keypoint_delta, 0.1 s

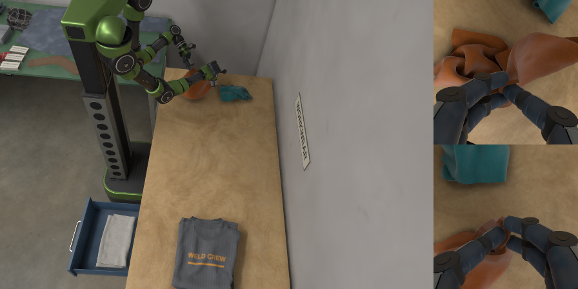R 131 1456 1464, 16 98 10, 16 7 -98, 0, tips 0 -9 145, 12 6 147, -12 6 147. L -22 1433 1582, 35 92 -16, 52 -33 -79, 0, tips 0 5 146, 12 -6 147, -12 -4 146. Base. Camera 2432, 8 82 57, 99 -10 0

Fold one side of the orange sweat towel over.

R500473477509497504505498503t500514493i500489495m500489495 L519477497503501505508499508t500471481i500525486m500520489 B500500500
